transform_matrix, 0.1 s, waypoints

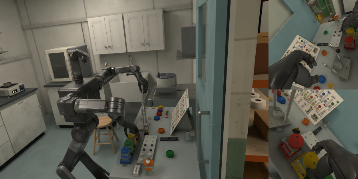R 316 42 92, 0 0 -100, 93 36 -1, 47, tips 15 15 124, 24 77 125, 6 77 125, -10 43 56, -22 42 51. L 351 415 303, 0 0 -100, -77 64 0, 27, tips 15 -26 125, 24 -67 125, 6 -68 125, -10 -40 66, -21 -39 60. Base. Camera 704 -1139 867, -25 91 -32, 97 23 -10
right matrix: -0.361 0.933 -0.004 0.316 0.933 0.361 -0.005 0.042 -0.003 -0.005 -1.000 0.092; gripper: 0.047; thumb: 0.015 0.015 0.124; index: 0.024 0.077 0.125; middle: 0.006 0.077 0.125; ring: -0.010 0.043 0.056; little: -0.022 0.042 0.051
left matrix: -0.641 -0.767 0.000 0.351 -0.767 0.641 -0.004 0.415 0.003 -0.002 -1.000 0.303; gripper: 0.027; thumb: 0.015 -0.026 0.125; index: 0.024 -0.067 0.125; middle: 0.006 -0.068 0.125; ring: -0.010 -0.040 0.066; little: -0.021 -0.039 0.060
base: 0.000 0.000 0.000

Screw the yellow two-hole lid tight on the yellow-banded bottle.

right matrix: 0.167 0.986 -0.001 0.318 0.986 -0.167 -0.002 0.041 -0.002 -0.001 -1.000 0.091; gripper: 0.033; thumb: 0.018 0.047 0.116; index: 0.022 0.062 0.122; middle: 0.005 0.061 0.120; little: -0.021 0.040 0.052
left matrix: -0.635 -0.773 -0.002 0.351 -0.773 0.635 -0.003 0.415 0.004 -0.001 -1.000 0.303; little: -0.022 -0.039 0.059
base: 0.000 0.001 0.000
